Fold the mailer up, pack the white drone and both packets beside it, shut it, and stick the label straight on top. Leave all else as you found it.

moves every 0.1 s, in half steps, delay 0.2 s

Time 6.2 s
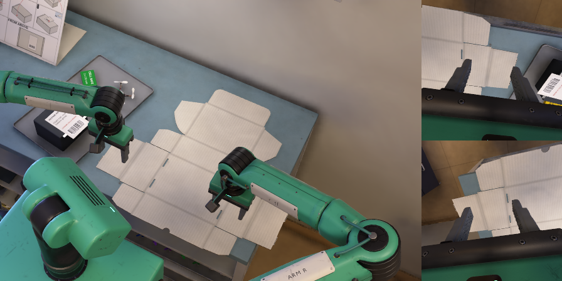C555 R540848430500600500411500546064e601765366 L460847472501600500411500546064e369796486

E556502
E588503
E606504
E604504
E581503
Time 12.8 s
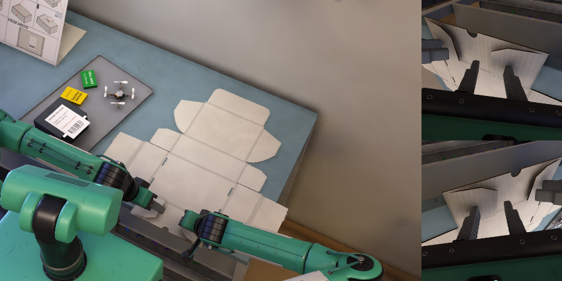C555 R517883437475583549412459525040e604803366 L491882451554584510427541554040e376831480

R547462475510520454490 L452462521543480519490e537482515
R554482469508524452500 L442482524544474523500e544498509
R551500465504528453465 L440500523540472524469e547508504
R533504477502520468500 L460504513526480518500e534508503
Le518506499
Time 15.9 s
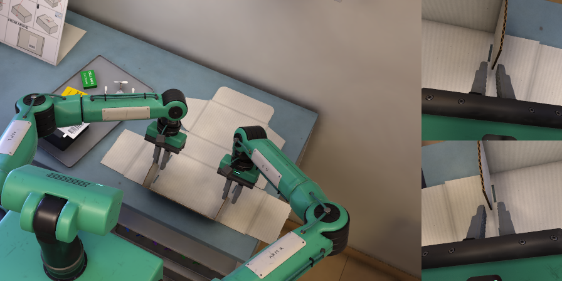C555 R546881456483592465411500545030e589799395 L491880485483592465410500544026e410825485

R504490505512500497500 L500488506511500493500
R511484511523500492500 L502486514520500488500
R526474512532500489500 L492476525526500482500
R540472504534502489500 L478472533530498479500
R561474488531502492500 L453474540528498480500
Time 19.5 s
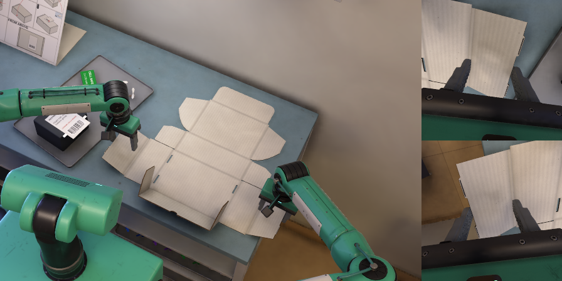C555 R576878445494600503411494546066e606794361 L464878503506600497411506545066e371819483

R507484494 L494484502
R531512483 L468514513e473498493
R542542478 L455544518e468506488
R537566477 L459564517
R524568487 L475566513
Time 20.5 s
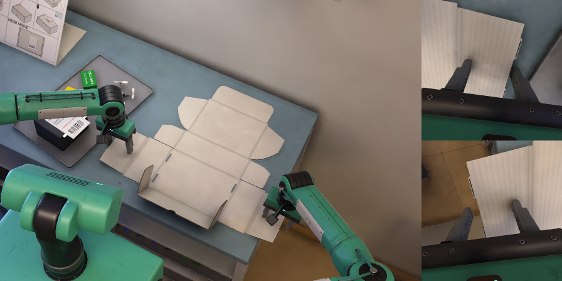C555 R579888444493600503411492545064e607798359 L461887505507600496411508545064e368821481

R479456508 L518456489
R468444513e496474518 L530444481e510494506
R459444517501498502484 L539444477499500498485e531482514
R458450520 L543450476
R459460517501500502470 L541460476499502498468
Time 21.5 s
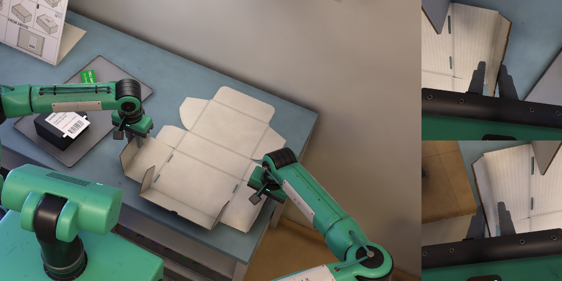C555 R567871450493600503411493545015e605791366 L474871498507600497411507545015e378817485

hold
hold
R499498498500500500485 L499500498500500500485
hold
hold
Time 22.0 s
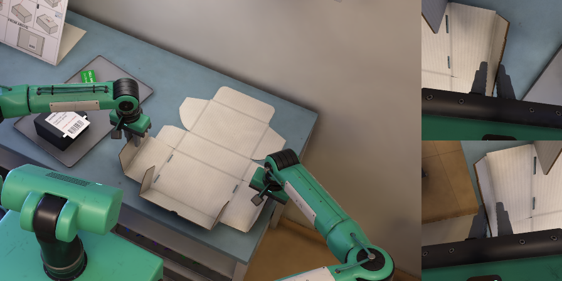C555 R568872449493600503411492545015e605791365 L472871499507600497411508545015e377817485

R498500499
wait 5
L498500501
hold
hold
hold
R492474502498498494500 L505474496502500506500
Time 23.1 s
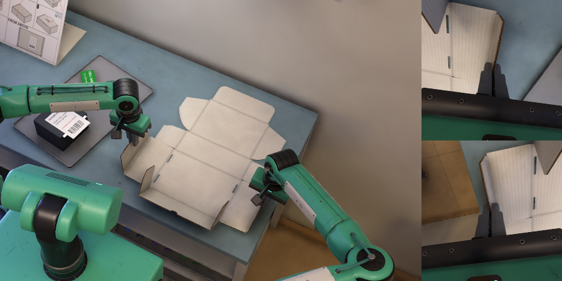C555 R568872449493600503411492546002e605791365 L472871499508600497411508545002e376817485

R485448506495498491500 L514450492505500509500
R469432515494498485500 L529432484506500513500
R453432519494500485500 L543432474508500514500
R436438530493500481500e461456579 L561438465509500518500e598462519
R425452535490498480500e449460593 L574452459510502520500
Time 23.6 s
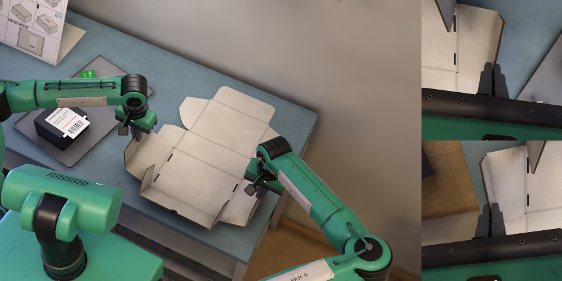C555 R564862451501600499411501546002e603787369 L476861497500600501411500545002e382813487

R415468540490498480500e435468605 L581468455510502520500e626456507
R417484539491498482500 L579484456509502518500e616444500
R448496522 L550498472505500509500e570452498
R490504503 L509506494e513472501
R532508481504500505500 L467512515496500495500e456492506
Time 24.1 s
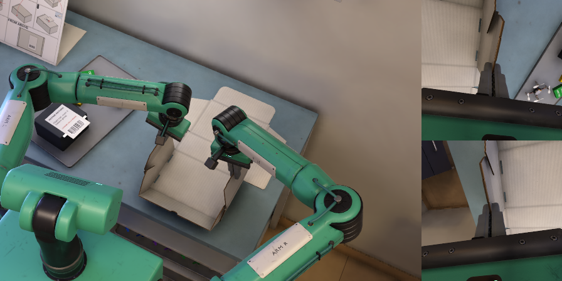C555 R546853461519598490413521544002e590777392 L494852488481598510413478544002e410801489

R560516469507500511500 L439520529493500489500
R574530461513500524500 L425532537487500475500
R575538463517500533528 L427538536482500465528
R548528477513500525500 L452528523487500475500
R520512488
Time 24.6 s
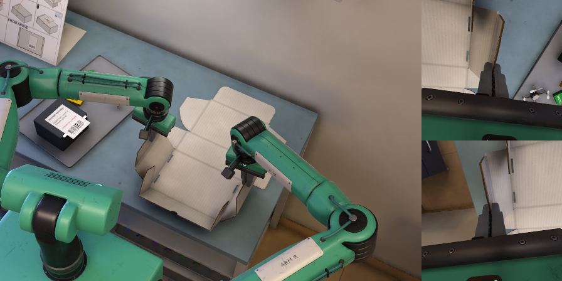C555 R557856454508600496411509545002e596780382 L482856494492600505411491545003e398799490

L498498499
R502494501501500502534 L501494502499500498534
R518474528504500507500 L512474530496500493500
R532456558505500511500 L525456562495500489500
R538460579505500509500e481492538 L540460578495500491500
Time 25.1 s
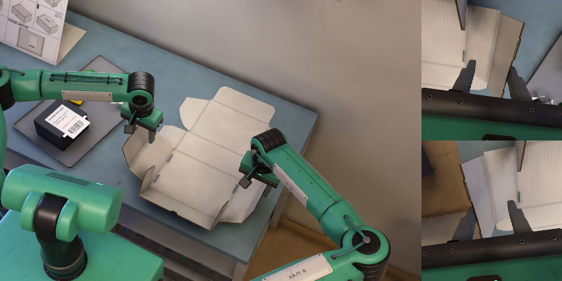C555 R562858453499600500411499545061e602784372 L479858497501600500411501545061e386803489

R536478588504500507500 L547480582496500495500
R530500587 L552500577e569494504
R524522581 L551518567
R514546558 L539544545
R506564536 L526566526
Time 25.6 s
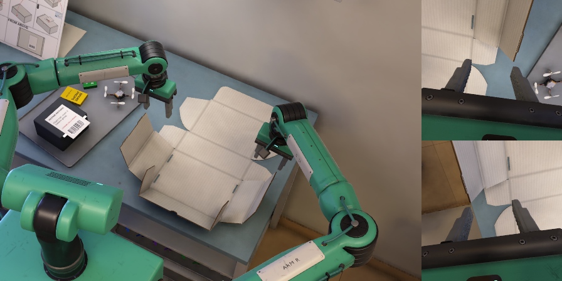C555 R572853475492600503411492545064e597784382 L490852517507600496411508545064e396801490

R497570513 L510570508
R494560502 L503560497
R495534497 L499534496501500498500
L499512496
hold
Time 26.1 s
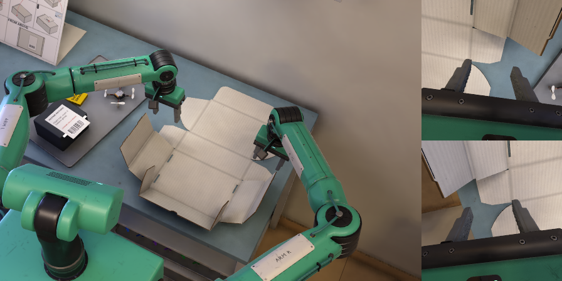C555 R573869481493600503411492545064e592793390 L495868522506600496411507545064e405807489

hold
hold
hold
R502532499 L503530497
R502564499 L508562498e523526494
R500582500 L510580497
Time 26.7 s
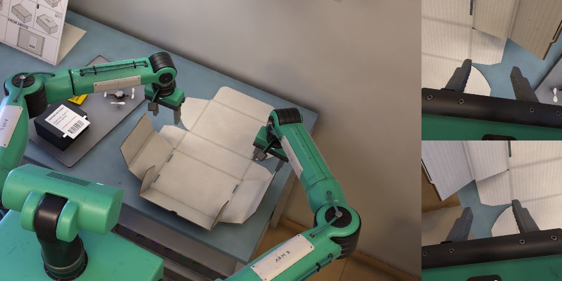C555 R573869482493600503411492545064e592793390 L495868522508600497411508545064e405808489

R499574502 L508572498500500500500
R496558499 L502560493
R492536500502500499500 L503538495
R486516504 L510516491
R483502507 L516504489
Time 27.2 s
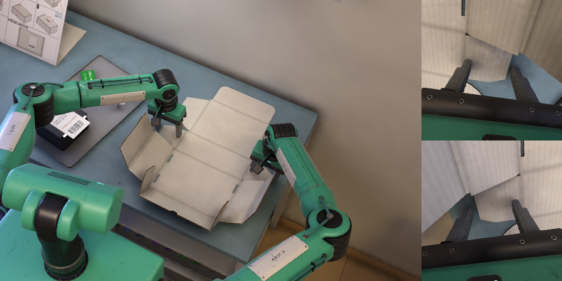C555 R573888482493600503411492545064e590803393 L497887522507600496411508545064e409816487

R483496507e488496518 L516498489
R491488505 L511490493
R490472503 L510474491
R486460502 L511460489
R481456505 L515456488e511478503
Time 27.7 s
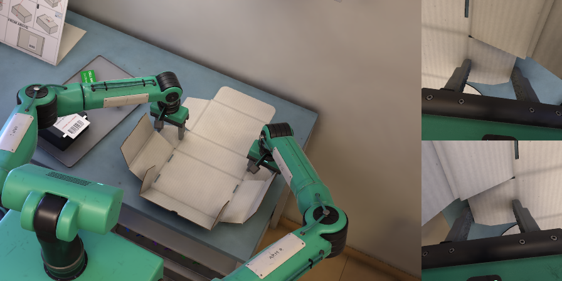C555 R571888483494600503411493545065e588802395 L499887521506600497411506545065e411817487

R479460506 L515460488
R490472501 L505472495
R507490494 L490488501
R524522487 L474520511
R529546484 L470546512
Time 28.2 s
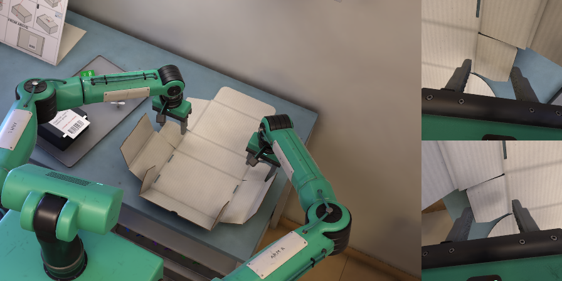C555 R569879484494600503411493545064e589798394 L500878520506600497411507545064e411812488

R508546492 L490548503500500500500
R487528506 L512528492
R477510508 L519508486
R483498505 L513496488
R485476504 L512478491
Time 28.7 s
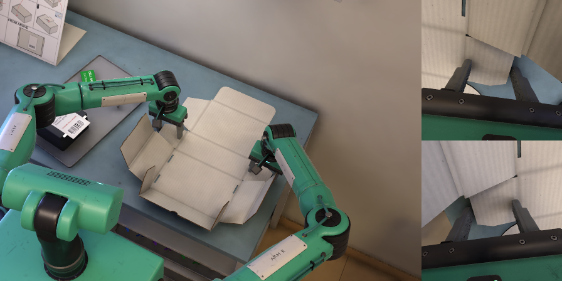C555 R572888482493600504411492545064e589803393 L498887521507600496411508545064e410817487

R479460508 L518462489
R468452513 L528454482
R459454515501498504490 L537454477499502496490
R451454519505498511500 L546454473495502489500e523484500
R450456522509500518482 L550456470489500482488
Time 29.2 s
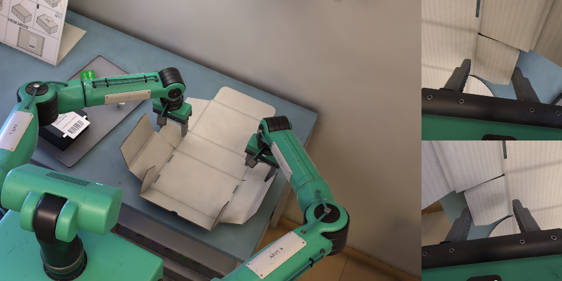C555 R568880484494600503411493546066e588800395 L501880520506600497411506544066e412814487

R452464521507500525500 L546462473484500479500
R452472521506500529494 L546474473480500479494
R449492520505500532500 L544494471477498477500
R453510519503502532500 L543510474475498478500
R457528516500502531500 L537528477476498482500
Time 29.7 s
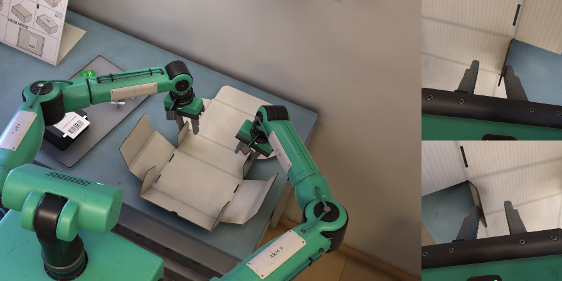C555 R556872491475597508414474545040e587799396 L514871513521597485413525543041e416813487

R464540514499502527500 L530540481477498485500
R479550506497502519500 L519550485483498490500
R490550501495502512500 L506550492488498495500
R495532497496500507500 L499532496492500500500
R501508496494500502500 L494508500495500504500
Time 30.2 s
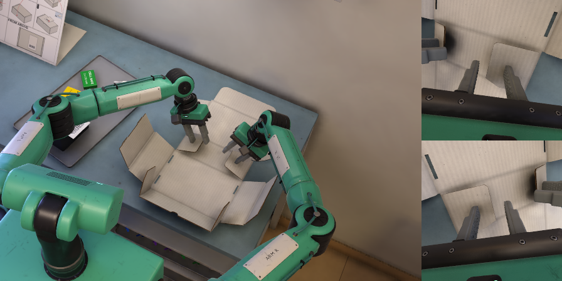C555 R548882494454588508423456547040e583811399 L522881508534589468417544535040e421823483

R510482491487498491500 L485482504500502516500e526472503
R522460484478494481500 L472462510502504531500e539450506
R535452476472492472500 L459452515504508538500
R546460471469490469490 L449460520505512542490
R555484475468486465500 L446482529509514547500
